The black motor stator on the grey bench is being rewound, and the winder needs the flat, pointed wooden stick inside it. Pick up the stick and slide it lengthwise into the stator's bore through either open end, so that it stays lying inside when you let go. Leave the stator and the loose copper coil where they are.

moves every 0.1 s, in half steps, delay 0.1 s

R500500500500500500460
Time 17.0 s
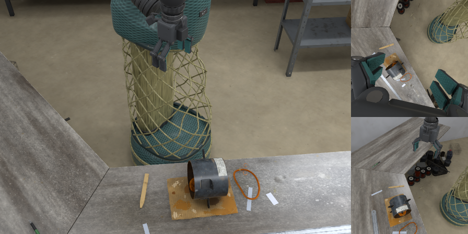C545 R503680498500600500563500577112e541584607

R498506498500500500460
R495518491498502500460
R491534482496506497460
R485548471495508495465
R480560464493514491500e476500449
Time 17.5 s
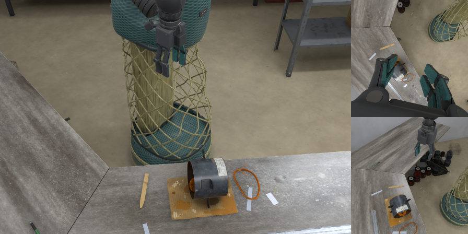C545 R502685496501600499566500575060e541584603

R477570459488520488500e467498444
R473574459484526485500e465498445
R473574459482528485500e461498446
R474572461480528486500e456498448
R474572463480528486500e452496449
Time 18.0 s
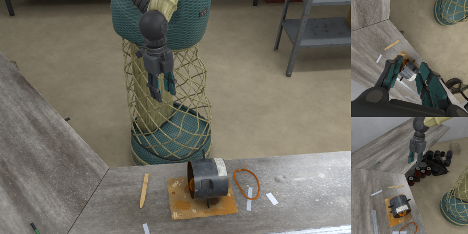C545 R495704484512598486580499560044e532585588

R476574463478528488500e442496449
R476576465477530490500e428494449
R477572468477528490500e412492448
R477570468477526490500e384490445
R480562474481524493500
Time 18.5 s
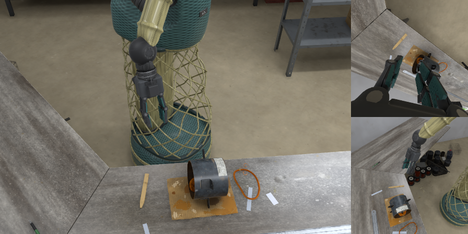C545 R489723475515593466592500539044e515584573

R485548483485520495500e395498461
R492538488488514498500e441506467
R495534491490512498500e502518468
R494534489488514498500e563534466
R493544484486516498500e601550459
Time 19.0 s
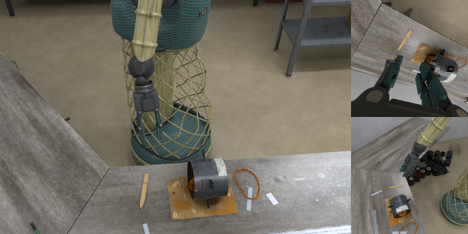C545 R485738470511586451598499522044e496585561

R489552482484518497500e606564450
R487560481482522497500e597572446
R487568481480524499500e586584440
R487576480480524500500e570590435
R487582481482522501500e564598434
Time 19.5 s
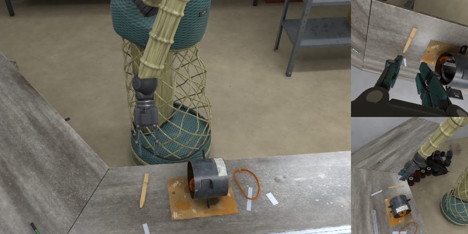C545 R481754465502578437600500503044e520602547

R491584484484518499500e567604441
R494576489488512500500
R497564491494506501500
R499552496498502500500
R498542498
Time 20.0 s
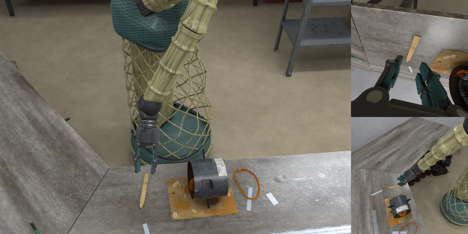C545 R479773461493571430600500491044e534627533

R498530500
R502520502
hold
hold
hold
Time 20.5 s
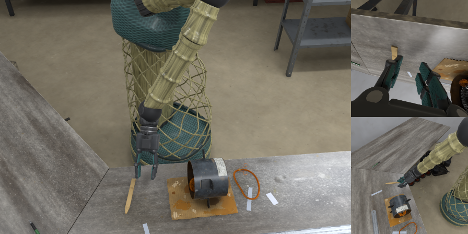C545 R479780461493571430600500491044e535634529

hold
R489498494
R475498490500502500500
R462496485
R455494480500502500500
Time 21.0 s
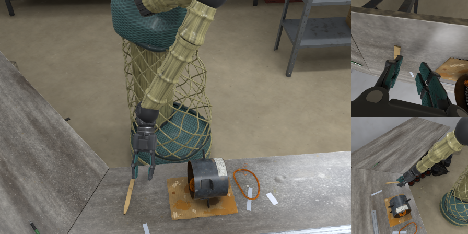C545 R475780459493571430599500490044e533634527

R456496482
R464498486500502500500e476506486
R475502490e488510488
R485504493e492508490
R492502499e495504495
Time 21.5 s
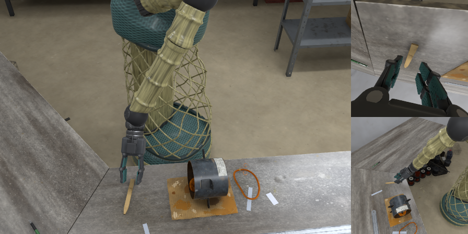C545 R466780455492571430599500489044e524634523

Re498502500
hold
hold
hold
hold
R500506500
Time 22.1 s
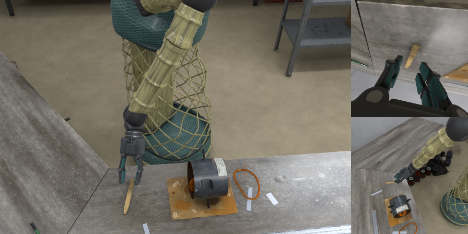C545 R465780455492571430599500488044e524635522

R500512500
R502516500500502500500
R502516500
R502514500
R500510500
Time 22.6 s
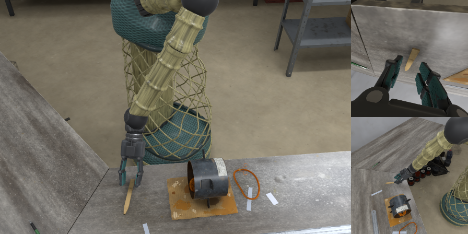C545 R465784454491571430599500488044e524638521

R500508502
R502506502
hold
hold
R500502500500500500460
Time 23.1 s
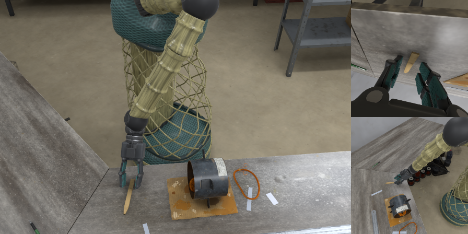C545 R465786454491571430599500487044e525640520

R500502500500500500460
R502502500500500500460
R504502501500500498476
hold
hold
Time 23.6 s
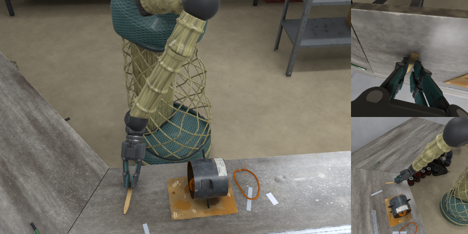C545 R465786454491571430599500487015e525640520

R500500500
R502490500500498500500
R502478498500496500500
R505472497500488500500
R505476497500480500500
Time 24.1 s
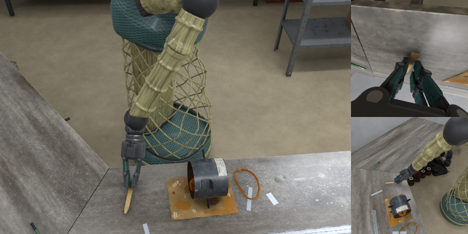C545 R465784454492571430599500489015e524638521

R505480495500472500500
R507484493500468500500
R507486493500466500500
R507486495500464500500e455488492
R509486497500464500500
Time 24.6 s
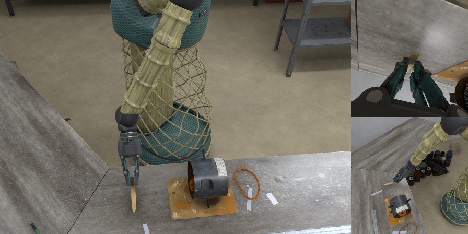C545 R467779452510571430599500515015e513632520

R511486496500464500500
R509488493500464500500
R509490493502464500500
R510490492502464500500
R511488494500464500500
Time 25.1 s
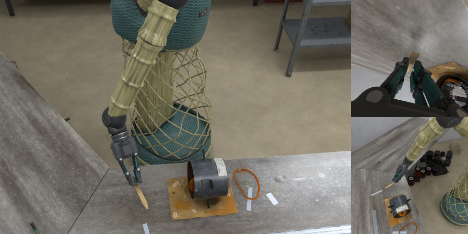C545 R469776451530572437590500544015e503630518

R511488494500464500500
R511490494500464500500
R511492494500464500500
R512492492500464500500
R512492492500466500500
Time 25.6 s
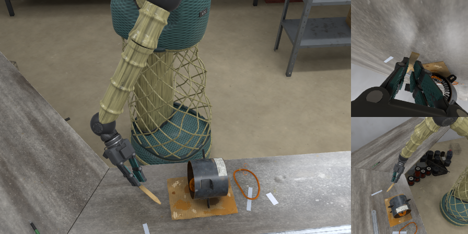C545 R473773448551572453567500574015e497631516

R513492494502464500500
R513492494500464500500
R513492494500464500500
R513492494500464500500
R513494496500466502500
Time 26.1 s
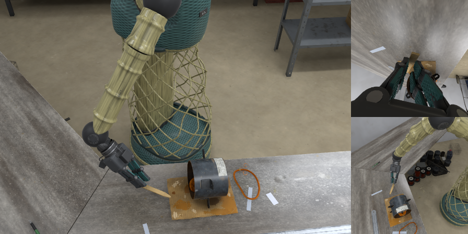C545 R476772446562572471542500591015e496636514

R513494494500466502500
R513494494500466500500
R513496496500468500500
R513496496500470500500
R513496496500474500500
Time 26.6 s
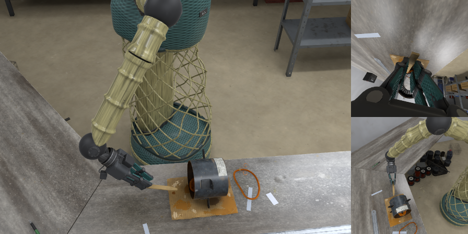C545 R479770444568573495508500600015e496642511

R513496496500478500500
R513496498500482500500
R514496498500486500500
R516498499500490500500
R516498499
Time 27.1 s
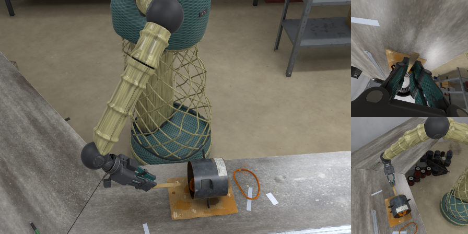C545 R483770443568573509488500599015e498646509

hold
hold
R500498502
hold
hold
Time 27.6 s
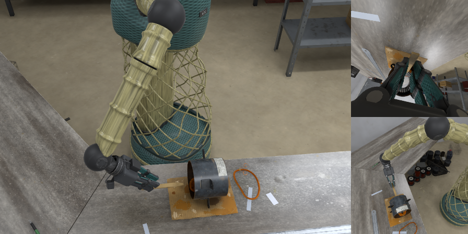C545 R485770443567573510486500599015e499647509

hold
hold
R501496504
hold
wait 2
R514500502
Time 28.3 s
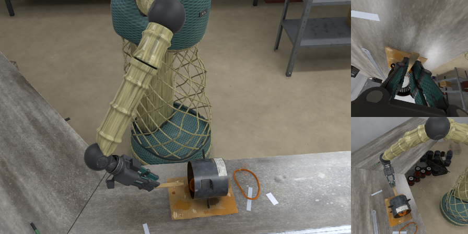C545 R485770443567573510486500599015e499646509

R529500507
R547500510e525488510
R561500513e530488511
R569500514e538490513
R569502514e538492513
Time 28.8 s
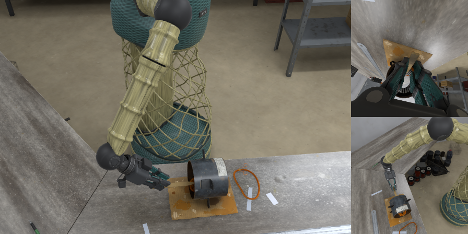C545 R494771444568573510486500599015e504644511

R569504514e536494512
R565506511e534496512
R557506508e532496512
R551506509e529496511
R545506510e525498510
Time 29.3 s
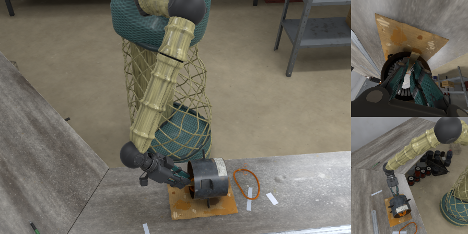C545 R513772447567573510486500599015e514643515

R537506509e521500508
R527506507e515502505
R522506504e511502504
R516508503e506504501
R512506502
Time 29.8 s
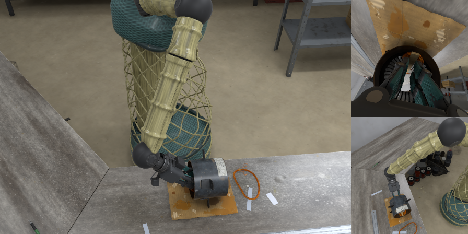C545 R522774449567573510486500599015e519643516

hold
hold
hold
R502498502500500502515
hold
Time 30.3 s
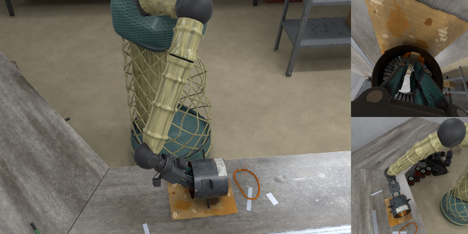C545 R523775449567573510486500599015e520644516

hold
hold
R494496501
R484492499
R472486497
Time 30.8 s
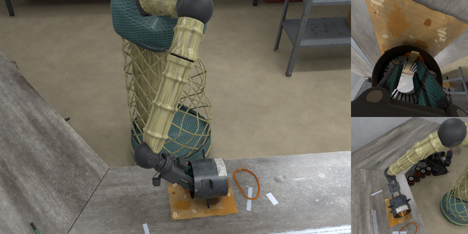C545 R522775449567574510486500599030e520643516

R460480495
R448472493
R441466492
R435458491
R432450492
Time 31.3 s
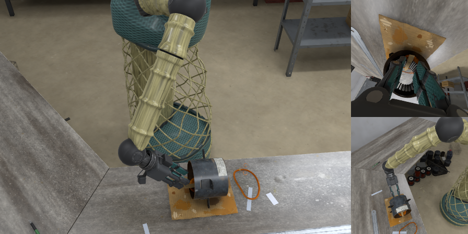C545 R509768446567574510486500599030e514641516

R438448493
R452450496
R468458496
R480470497
R488482500
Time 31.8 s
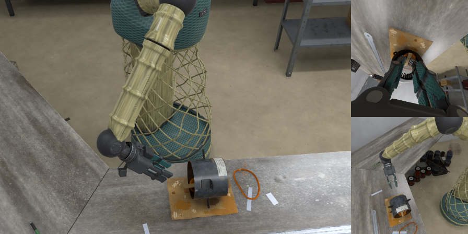C545 R495755445567574510486500599030e507635516

hold
hold
hold
hold
hold
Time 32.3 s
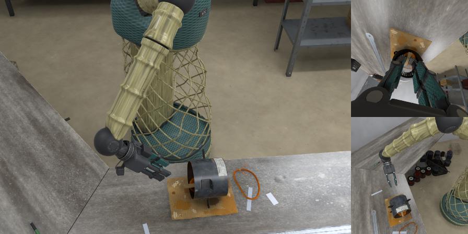C545 R494754445567574510486500599030e507634517

hold
hold
hold
hold
hold
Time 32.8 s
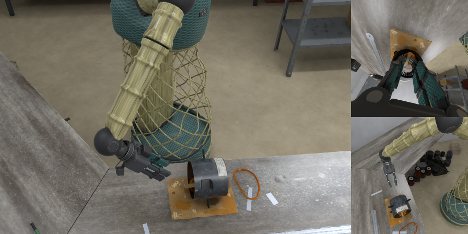C545 R494754445567574510486500599030e507634517

done
